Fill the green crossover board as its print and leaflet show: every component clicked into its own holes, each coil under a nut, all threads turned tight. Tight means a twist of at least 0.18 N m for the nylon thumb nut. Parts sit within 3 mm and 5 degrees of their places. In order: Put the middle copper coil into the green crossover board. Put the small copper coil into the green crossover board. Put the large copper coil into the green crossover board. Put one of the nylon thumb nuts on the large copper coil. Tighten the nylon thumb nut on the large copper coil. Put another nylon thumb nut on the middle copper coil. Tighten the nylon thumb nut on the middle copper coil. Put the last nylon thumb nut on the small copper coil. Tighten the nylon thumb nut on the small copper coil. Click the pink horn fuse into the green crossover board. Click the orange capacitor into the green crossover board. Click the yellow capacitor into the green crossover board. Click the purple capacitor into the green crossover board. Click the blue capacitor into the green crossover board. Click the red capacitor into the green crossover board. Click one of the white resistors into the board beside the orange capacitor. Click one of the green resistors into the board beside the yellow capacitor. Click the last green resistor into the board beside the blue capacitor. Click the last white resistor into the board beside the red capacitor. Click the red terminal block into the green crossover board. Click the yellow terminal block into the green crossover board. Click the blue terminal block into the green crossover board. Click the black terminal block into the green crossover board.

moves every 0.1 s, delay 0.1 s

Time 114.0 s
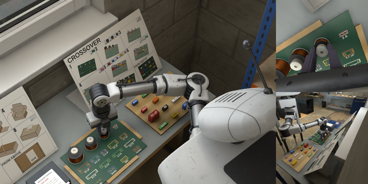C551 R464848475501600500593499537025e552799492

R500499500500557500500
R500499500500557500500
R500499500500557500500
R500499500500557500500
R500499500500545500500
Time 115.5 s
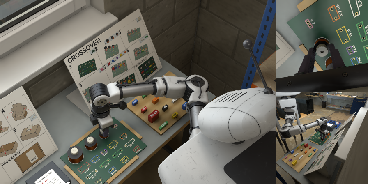C551 R464848475501600500549500413033e551803492

R500500500500445500500
R500500500500444500500
R500500500500443500500
R500500500500443500500
R500500500500443500500
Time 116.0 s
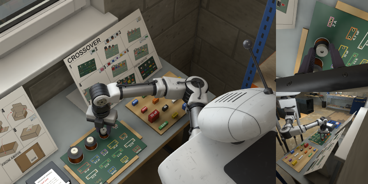C551 R464848475500600500599500488033e551805492

R500500500500443500500
R500500500500443500500
R500500500500443500500e503468502
R500500500501443500500
R501499501501443500500e502488501
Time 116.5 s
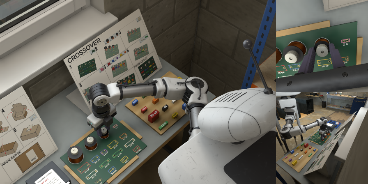C551 R464848475500600500560500580033e551801492

R500501500500443500500
R500500501500443500500e500500500
R500499500500443500500
R500500500500443499500e498501500
R500501500500443499500
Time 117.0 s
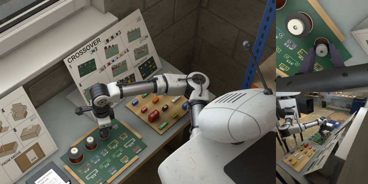C551 R464848475500600500461500592033e552799492

R500500500500443500500e500500500
R500500500500443500500
R500500500500443500500e500500500
R500500500500443500500
R500500500500444500500e500501500
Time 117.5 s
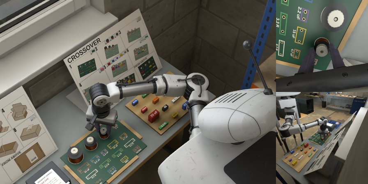C551 R464848475501600500401501512033e552800492

R500500500500444500500
R500500500500443500500e500501500
R500500500500443500500
R500500500500443500500e500500500
R500500500500443500500
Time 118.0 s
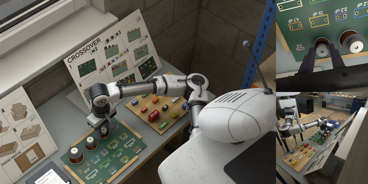C551 R464848475501600500439501420033e551801492

R500500500500447500500e500499500
R500500499500466500500
R500500500500487500500
hold
R500500500500500500484
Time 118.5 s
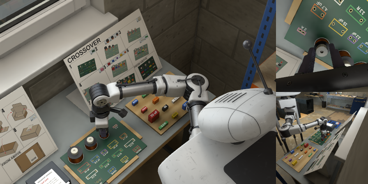C551 R464848475501600500507500400033e551801492

hold
hold
hold
hold
hold
R500500500500504500500
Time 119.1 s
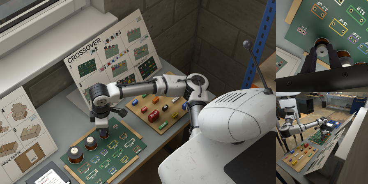C551 R464848475501600500507500400026e551801492

R500500500500524500500
R500500500500544500500e500500500
R500500500500555501500
R500500500500557501500e502497500
R500500500500557500500
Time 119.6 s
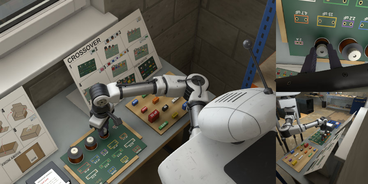C551 R464848475500600500446500416026e551801492

R500500500500557500500e499498500
R500500500500557500500
R500500500500557500500e499497500
R500500500500557500500
R500500500500557500500e500498500
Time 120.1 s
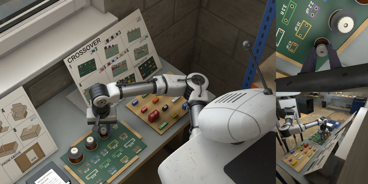C551 R464848475501600500400501494026e551800492

R500500500500557501500
R500500500500557501500e501497500
R500500500500557500500
R500500500500557500500e501497501
R500500500500557500500
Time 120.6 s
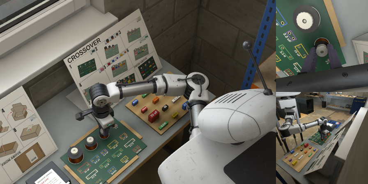C551 R464848475501600500454500589026e552799492

R500500500500557500500e501498501
R500500500500557500500
R500500500500557500500e501498501
R500500500500557500500
R500500500500557500500
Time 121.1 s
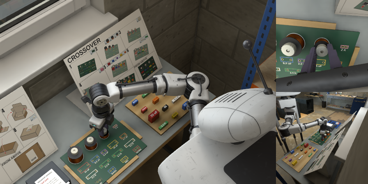C551 R464848475501600500554500584026e552798492

R500500500500557500500
R500499500501557500500
R500499500501557500500
R500499500500557500500
R500499500500557500500
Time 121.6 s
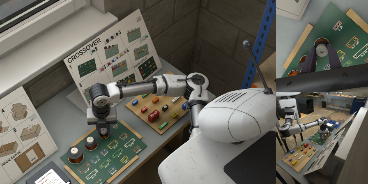C551 R464848475501600500600499496026e552800492

R500499500500557500500
R500499500500557500500
R500499500500553500500
R500499500500534500500
R500499500500513500500
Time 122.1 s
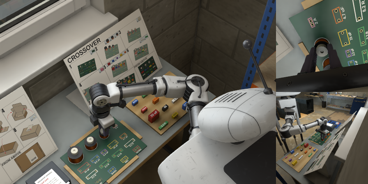C551 R464848475501600500557500418026e551802492

hold
hold
R500499500500500500510
R500499500500500500507
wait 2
R500500500500496500500
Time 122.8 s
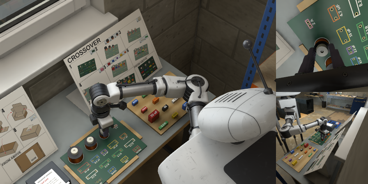C551 R464848475501600500548500412033e551802492

R500500500500477500500
R500500500500456500500
R500500500500445500500
R500500500500443500500
R500500500500443500500
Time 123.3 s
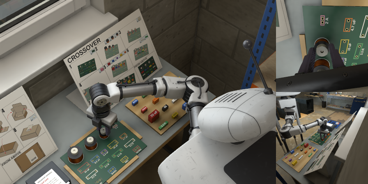C551 R464848475501600500591499458033e551803492

R500500500500443500500
R500501500500443500500
R500501500500443500500
R500500500500443500500
R500500500500443500500e503469502
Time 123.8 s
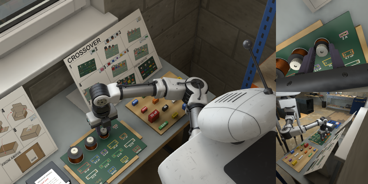C551 R464848475500600500582500557033e551806492

R500500500500443500500
R501499501501444500500e500488500
R500500500500443500500
R500500500500443500500e500500500
R500499500500443500500
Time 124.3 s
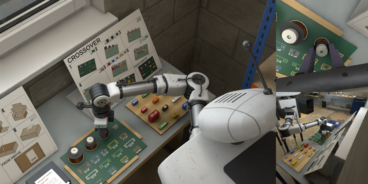C551 R464848475500600500491500600033e552799492

R500500500500443500500e500501500
R499500500500443500500
R500500500500443500500e499499500
R500500500501443500500
R500500500501443500500
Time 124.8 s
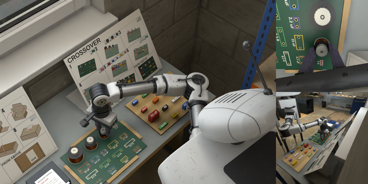C551 R464848475501600500409500542033e552799492

R500500500500443500500e500501500
R500500500500443500500
R500500500500443500500
R500500500500443500500e500500500
R500501500500444500500
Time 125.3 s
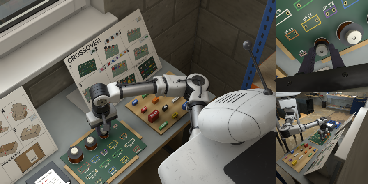C551 R464848475500600500413500451033e552801492

R500500500500443500500
R500500500500443500500e500501500
R500500500501447500500
R500500500501466500500
R500500500
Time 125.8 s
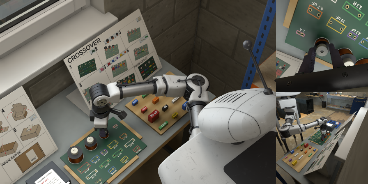C551 R464848475500600501503501400033e551801492

hold
R500500500500500500492
hold
hold
hold
R500500500500500500492
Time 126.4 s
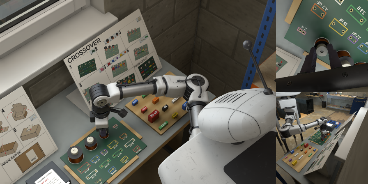C551 R464848475500600501507501400026e551801492

hold
R500500500500504500492
R500500500500522500500e500498500
R500500500500542500500
R500500500500552500500
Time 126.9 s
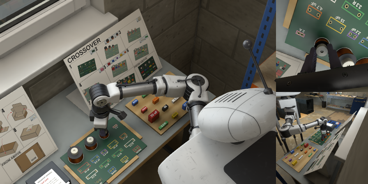C551 R464848475501600501486501401026e551801492

R500500500500553500500e501496501
R500500500500553500500
R500500500500554501500
R500500500500554501500e503499500
R500500500500553501500
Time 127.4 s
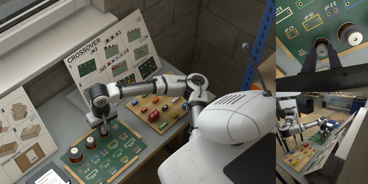C551 R464848475501600501410501457026e551801492

R500500500500553500500e500499500
R500500500499554500500e500499500
R500500500500554501500
R500500500500554501500e501497500
R500500500500553500500
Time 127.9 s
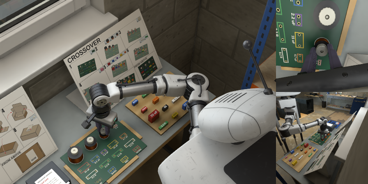C551 R464848475501600500409500542026e552800492

R500500500500553500500
R500500500500554501500e501498500
R499499500500554501500
R499499500500554500500
R499499500500553500500e500499501
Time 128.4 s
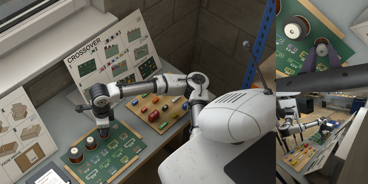C551 R464848475501600500495500600026e552799492

R500499500500553500500
R500499500500554501500e501496500
R500499500500554501500
R499499500500553500500
R500499500500553500500
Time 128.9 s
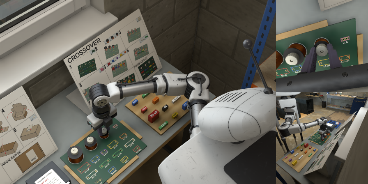C551 R464848475501600500574499567026e552798492

R500499500500554500500
R500499500500554500500
R500499501500554500500
R500499500500554500500
R500500500500551500500
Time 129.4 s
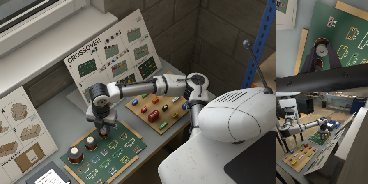C551 R464848475501600500595499467026e552800492

R500500500501533500500
R500500500501514500500
hold
hold
R499500500500500501510
R499500500500500500508
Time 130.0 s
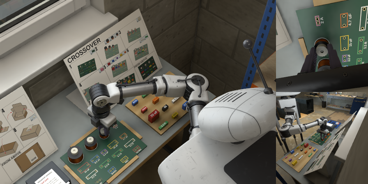C551 R464848475501600501575500434026e551801492

Re503478499
Re502479500
R501498500
R501492500
R502485501
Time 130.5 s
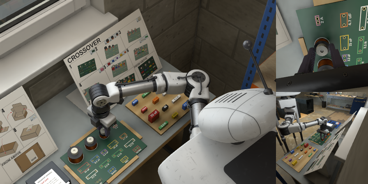C551 R464848475501600501575500434034e552795492

R510485505
R521490510499501500492
R534495517e539499496
R543498521500501500492e547500493
R548499523e552501489
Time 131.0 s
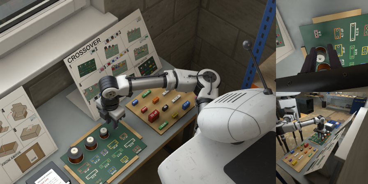C551 R475842480501600500574500433019e561793492

R548500523e551502486
R548501523500501500500
R548499524
R549500523
R549501523500501499497e540501478
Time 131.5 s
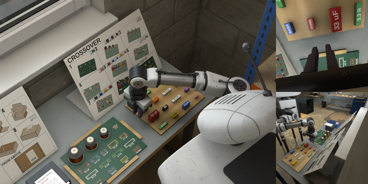C551 R498842491500600500574500432018e587796484

R548501523
R548500524
R548500524500501500500
R549500523e528502476
R549500523500501499500e525499477
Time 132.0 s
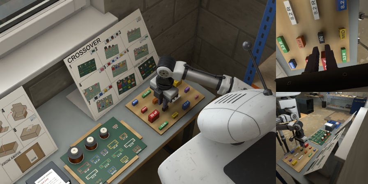C551 R526842505500600500572500431015e607798471

R549500523500501499500e522500478
R548501523e519502480
R548500523501501500500e517501481
R544500521e513500484
R538502518500501499500e510502487
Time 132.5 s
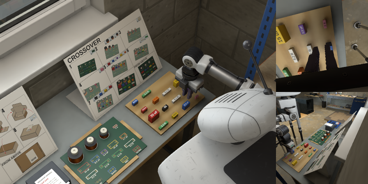C551 R552842517500600500571500430015e618799459

R525506512500501499500e506501493
R513509506e503503495
R505509503
R502507501
hold
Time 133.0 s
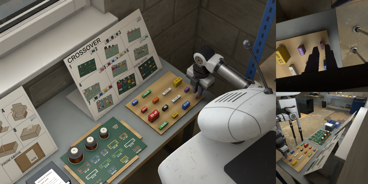C551 R561846521501600500571500429015e621800456

hold
hold
R499507500
R498513500
R499515500
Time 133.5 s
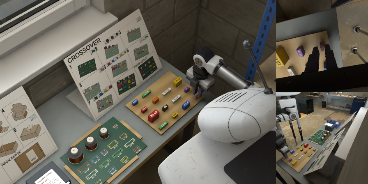C551 R561848521501600500571500429015e621801455

R500513500
R500508500
hold
hold
R500500500500500500485
hold
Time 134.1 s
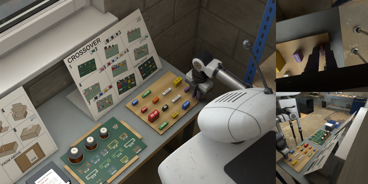C551 R561853521501600500571500429015e621804455

hold
hold
R500498500
R500488500
R498479499
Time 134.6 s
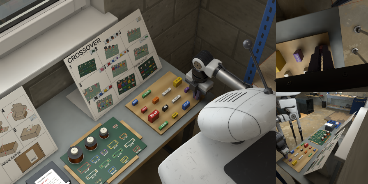C551 R561852521501600500571500429006e621804455

R488477495e498486504
R476481490e494486509
R462488484e490492514
R452495480e484497519
R447498478e481499522
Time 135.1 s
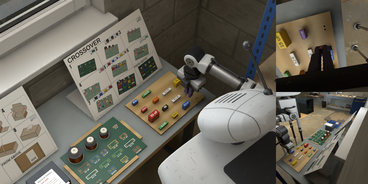C551 R549843516501600501571500429006e618798459

R447500478e477499524
R447500478e474499525
R447500478e470497526
R447500478e467495526
R447500478e463497526
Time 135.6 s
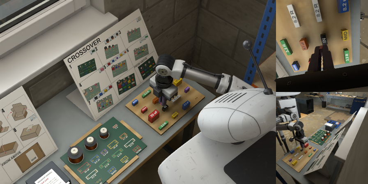C551 R521842504501600501571499429006e605797472

R447500478e460496525
R447500478500501501500e459496523
R447500478e457496521
R447501478e454497519
R450501479
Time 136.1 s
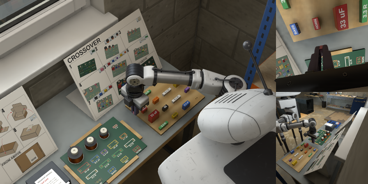C551 R493843493501600501570500429006e584795485

R455501481
R468504486
R480509491
R491515496
R497519499
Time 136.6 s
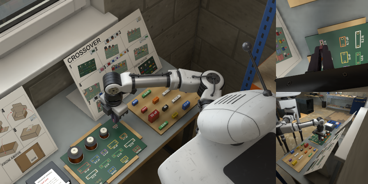C551 R475845485501600501570500429006e564795491

R500515500
R501509501
Re501500500
R500501500
hold
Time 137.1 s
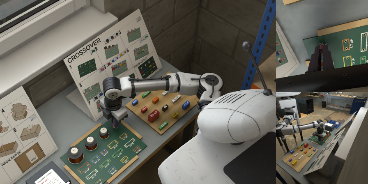C551 R475851485501600501570500429006e564798491

hold
R500502500500499500500
R500504499
R500506500
R500506500
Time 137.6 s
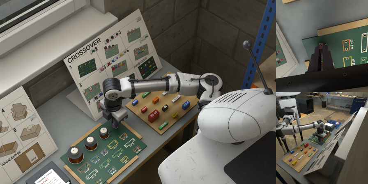C551 R475852485501600501571500429006e564799491

R500508500
R500511499
R500513500
R500514500
R500511500
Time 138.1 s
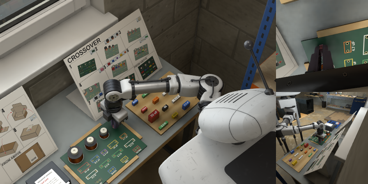C551 R475854485500600501571501429006e564800491

R500507499e500499500
R499503499
R499499499
R499498499
hold
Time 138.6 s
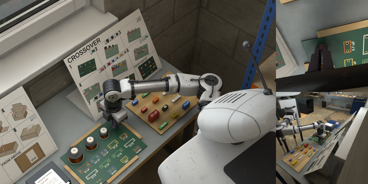C551 R475854485501600501571500429006e564799491

hold
R500497499499500500510
R500497499499500500508
hold
hold
hold
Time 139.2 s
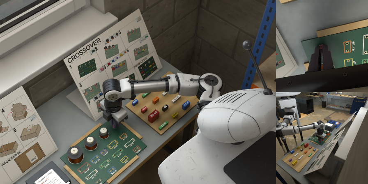C551 R475853485501600500571499429010e564799491

hold
R501495501500500500509
R502485502
R508476507
R518474514
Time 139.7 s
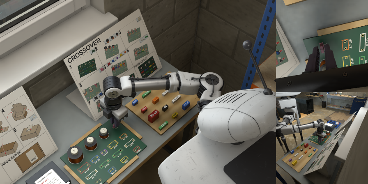C551 R475850485501600500571500429014e564798491

R530479521e528489493
R538488527e536494490
R542495531e538501488
R543499532e538502486
R544500532e536502485
